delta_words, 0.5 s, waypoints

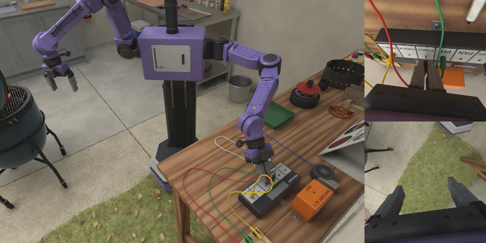R -566 547 892, 0 100 0, 99 0 -12, 94. L 288 716 497, 27 78 -56, 90 -1 43, 11. Base. Camera 1644, -2 65 76, 100 3 0

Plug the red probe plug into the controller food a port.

R right 0 L left 1 down 15 close 11 B500500500
